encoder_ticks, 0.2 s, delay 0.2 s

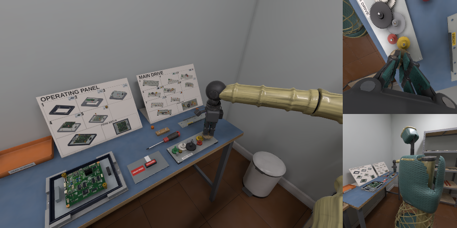R joints 113 72 65 117 95 84 -20, 626 -409 71, 0 0 -100, 89 -45 0, 9. Torso joints 590. Base. Head -20 35. Camera 133 -31 605, 77 -27 -58, -33 -94 0
3337,2869,2784,3378,3127,3007,1819,9,590,0,0,2048,1826,2452

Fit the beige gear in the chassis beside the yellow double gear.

3333,2869,2780,3377,3123,3001,1819,0,590,0,0,2048,1826,2452
